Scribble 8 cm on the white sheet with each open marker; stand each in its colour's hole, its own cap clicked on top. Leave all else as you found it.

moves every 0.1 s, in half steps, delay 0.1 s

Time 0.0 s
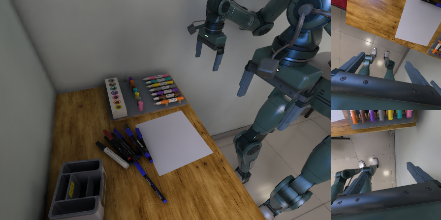C545 R545599420500600500454500589110e605571456 L557575325500600500455500589110e607529269

hold
B504502500
B514507500
B527515499
B539522499
B548527498
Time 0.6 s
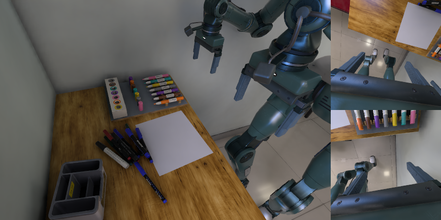C545 R539599411500600500454500589110e599571447 L551575317500600499455500589110e601529260

B553528498
B553528498
B549526499
B540522499
B528516499
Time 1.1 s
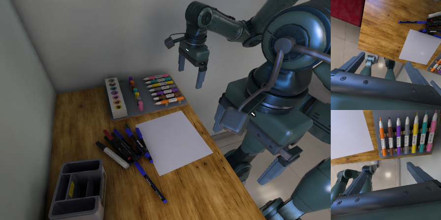C545 R522599387501600500455500589110e583571424 L534575292500600500455500589110e583529237

B515508499
hold
hold
hold
hold
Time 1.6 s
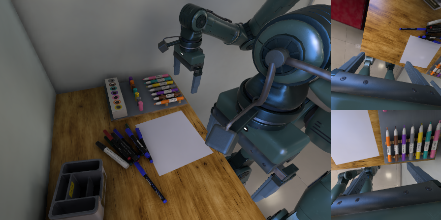C545 R520599384500600500455500589110e581571420 L532575290500600500456500590110e581529233

hold
hold
R497500501501500498460 L499500502500502500470
R487500500503504491460e464486513 L496508507501510504500
R476502503508510482460e429466531 L489516515504522508500
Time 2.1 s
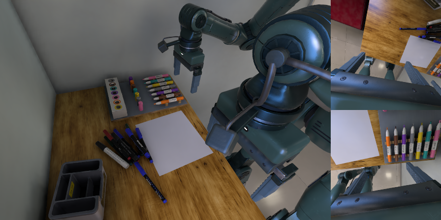C545 R520599384502600500455501589102e580571420 L531575290499600500457500590104e581529233

R466510506514514471460e398448535 L482524523504534512500
R463522504517514461460e384442520 L477528530505544516500
R465536503518510460460e392452496 L473536537506556521500
R472544501515506461460e413468475 L468540544508564522500
R484540499512504470460e438482471 L467544548509568524500
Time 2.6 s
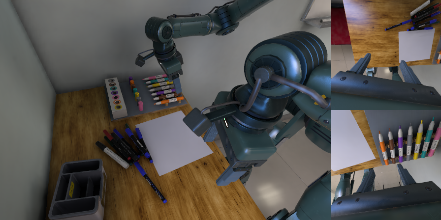C545 R511606385535593513465500594053e551558423 L525584299486599509501491600080e580533236

R490530499509502480466e460490474 L466544550510570527500
R496516499503500491500 L468544551510570527500
R498506499 L468544551508572526500
L470544551508572526500
L470546551508570526500
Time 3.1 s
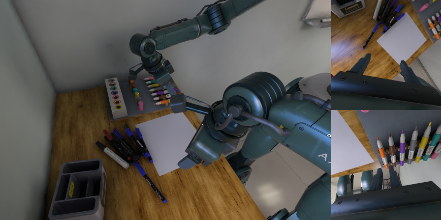C545 R509610385544588516466500594019e546557420 L516595312476593529562491578080e580538240

L473550548509568524500
L475556542508560522500
L484564528506540515500
L493564515504520508500
L499556504
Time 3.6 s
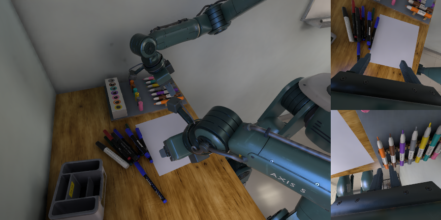C545 R509610385544588516466500594019e546557420 L511610321479587545590499543080e580546250

L500540500
L500520500
L500508500
Le497494497
hold
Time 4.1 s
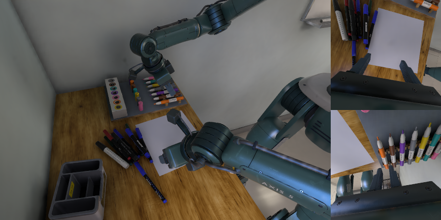C545 R509610385544588516466500594019e546557420 L511616322479587545590500543080e580548252

hold
R500518500e496494501 L501516503
R500536500e491492501 L503532505
R500548500e489492501 L503540505
R499546502e490494499 L501532504499500502500
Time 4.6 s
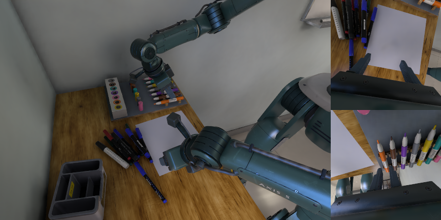C545 R509616385544588516466500594019e545556420 L511621322479587545590500543080e581550255

R499538502e494498494 L501518503
R502528501
R503514499 L500500500
R500506500500500500500
hold
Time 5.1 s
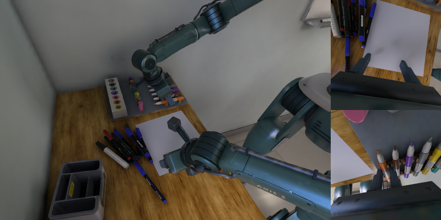C545 R509622385544588516467500594019e544556419 L512623323478587545590500543080e581551256

hold
L500502500
L500506500
L500510500
L500512500
L500514500
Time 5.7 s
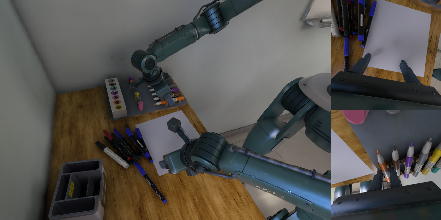C545 R509622385544588516467500594019e544556419 L512624323478587545590500543080e581551256

L500514500
L500516500
hold
L503518499
L503518499
hold
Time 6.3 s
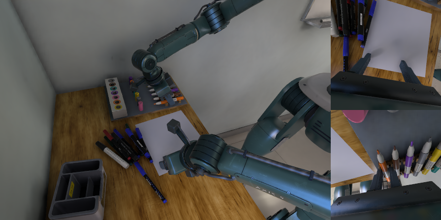C545 R509622385544588516467500594019e544556419 L511625323478586546590500543080e581552257

R498500499500500500481
hold
R500500500
L503516499
R500498500 L503514499
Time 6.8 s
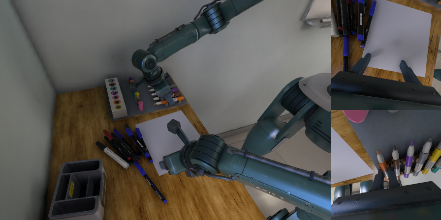C545 R510622385544588516467500594013e544556419 L511625323478586546590500543080e581552257

R498480499
R501462498498502499500e492480518
R506446489493514496500e489466532
R516444478486528491500e492462535
R525458462475546487500e511476535
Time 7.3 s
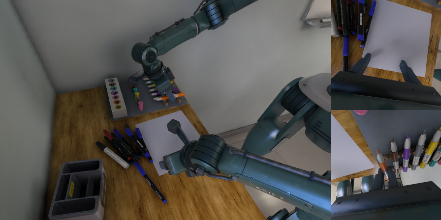C545 R511613383546588510472503596013e543550424 L511625323478586546590500543080e581552257

R532478449468560483500e531496534
R536488442468568477500
R532488441469570473500
R532486443473570466500
R528486446478566459500
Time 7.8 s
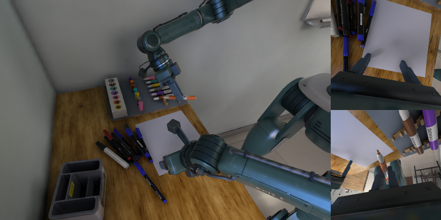C545 R518608371553578465523526594013e551551430 L511625323478586546590500543080e581552257

R523488449484562453500
R520488452487560449500e547534491
R517490455488556448500
R516496459489552450500
R511522468492540461500
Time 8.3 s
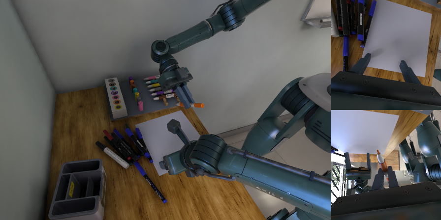C545 R524604358548547426578516561013e563558430 L511625323478586546590500543080e581552257

R508546477494528473500
R504550489
R501540496499504496500
R500524500
hold
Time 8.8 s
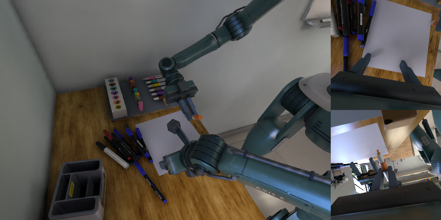C545 R526613353539534415591500542013e568564425 L511625323478586546590500543080e581552257

hold
hold
R500508500
R499514497
R490512486
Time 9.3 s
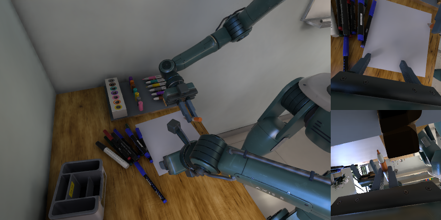C545 R526615353539534415591500542013e568565424 L511625323478586546590500543080e581552257

R481508475
R475506468
R475506468
R468504481499500502500
R464504494
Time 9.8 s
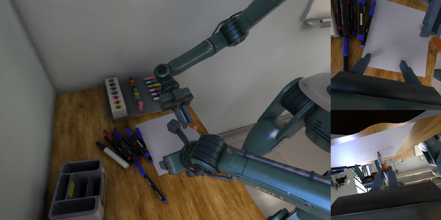C545 R520616347539534415591500542013e563567418 L511625323478586546590500543080e581552257

R460504501
R460504501
R465504491
R474504477
R477504469
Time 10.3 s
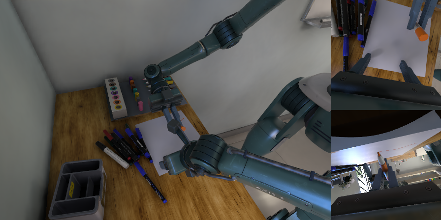C545 R512616345539535415591500541013e556567412 L511625323478586546590500543080e581552257

R475504468
R470504482
R466504495
R461504502500498500500
R461504502
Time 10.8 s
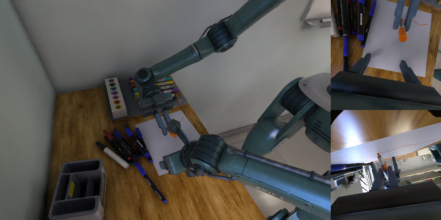C545 R505616341539534415591500541013e550567406 L511625323478586546590500543080e581552257

R473502504
hold
L503516499
hold
R498500499 L503514499
R497482501
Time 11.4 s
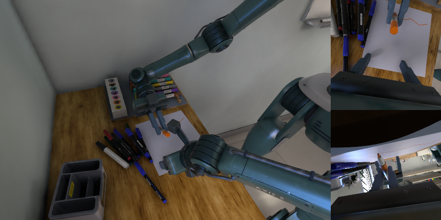C545 R501616341539535415591500542013e545565402 L511625323478586546590500543080e581552257

R497464503500500506500
R492462512503496524500
R487472519506492540500
R480482529506490557500
R478492535508490566500
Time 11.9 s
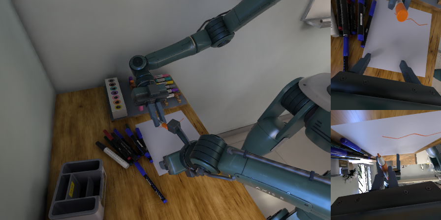C545 R498609345532548418585522547013e549563413 L511625323478586546590500543080e581552257

R475496538508488572500
R472496539511488575500
R470496540513486576500
R470494540514486572500
R467490542518484571500
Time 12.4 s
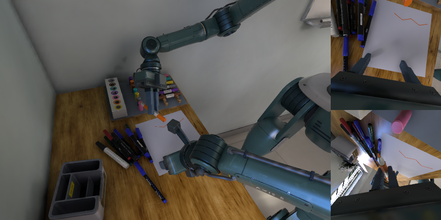C545 R492608354505567426554561558013e556560424 L511625323478586546590500543080e581552257

R465488543525482571500
R465488543530482569500
R464486545535482566500
R462484544540482562500
R460482544546482559500
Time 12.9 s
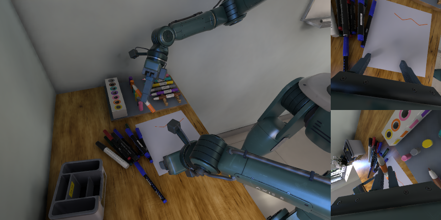C545 R483604365470576443502560580013e563554435 L511625323478586546590500543080e581552257

R460480544549484556500
R460480544552486553500
R455482540548488552500
R448486529542490550500
R438496509526494542500
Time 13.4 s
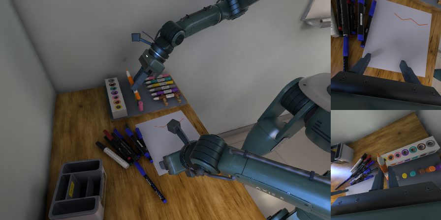C545 R473599376438573471470513595013e565550439 L511625323478586546590500543080e581552257

R432504490508498534500
R442510483498498525500
R458510486497500516500
R479506493497500508500
R492504497
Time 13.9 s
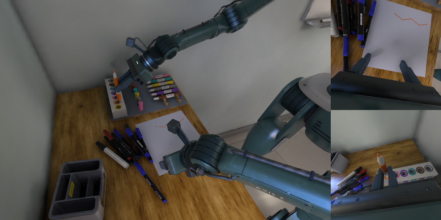C545 R459600374422557474467499595013e564559430 L511625323478586546590500543080e581552257

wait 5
R497502501
hold
hold
hold
R498504499
R494506498498500499500
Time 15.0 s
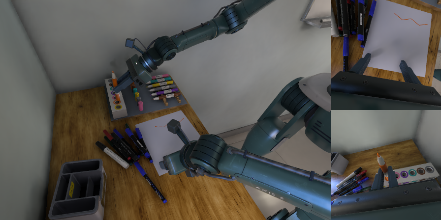C545 R459600375422557473467499594013e564559429 L511625323478586546590500543080e581552257

R493510496
R495512496
R499514497
R500514500
R500514500
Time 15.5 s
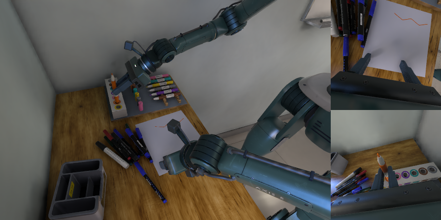C545 R458603374422557473467500594013e564561428 L511625323478586546590500543080e581552257

R500514500
R500514500
R500514500
R500514500
R500514500
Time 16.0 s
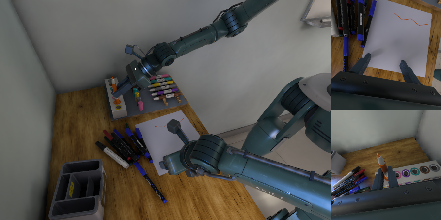C545 R457605374422556473467500594013e564562427 L511625323478586546590500543080e581552257

R500514500499500497500
R500514500
R500514500
R501514498
R501512498
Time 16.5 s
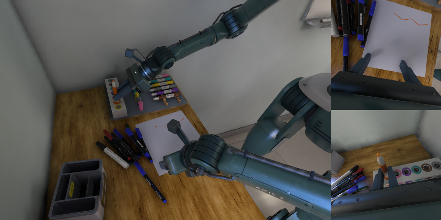C545 R457609374422557473467501595013e564563425 L511625323478586546590500543080e581552257

hold
R502504501
hold
hold
R500502500501500498510
R500502500500500500506
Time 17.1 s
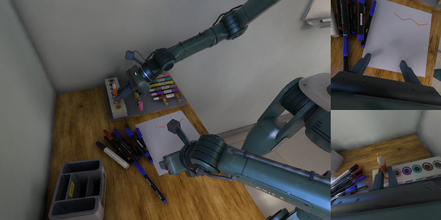C545 R457610374422557473467501595015e564563425 L511625323478586546590500543080e581552257

hold
R501500503
R515492507
R533486515501500496500
R552486522505500485500
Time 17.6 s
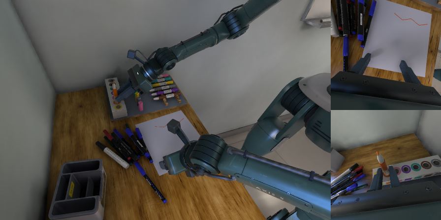C545 R461608375423557473467501594019e567562428 L511625323478586546590500543080e581552257

R561492525510500470500
R567502527516500451500
R571510528523500436500
R573512528527500427500
R577510528528500421500
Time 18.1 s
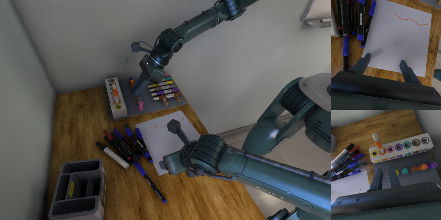C545 R479609382456588484468501595019e560547438 L511625323478586546590500543080e581552257

R578508530528500421500
R578504530528500421500
R577502528527500425500
R574500525526498429500
R563504521523498438500
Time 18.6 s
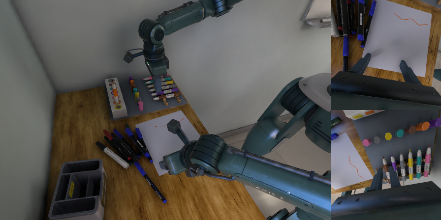C545 R500609389521597507467500595019e547547431 L511625323478586546590500543080e581552257

R547512516516500451500e470512463
R528524509510500470500e477504475
R513532506507500485500e486504485
R503524503
hold
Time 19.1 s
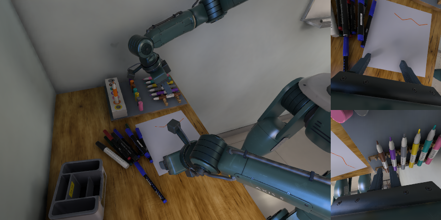C545 R507614391544588516467500595019e542549425 L511625323478586546590500543080e581552257

hold
hold
R498512499
R500524500
R501528498
R501526498
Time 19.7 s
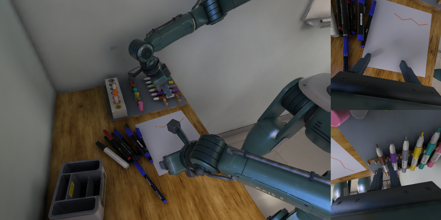C545 R507618391544588516468500595019e542550423 L511625323478586546590500543080e581552257

R498522499498498499500
R499518502
R500510500500500500500
hold
R498502499
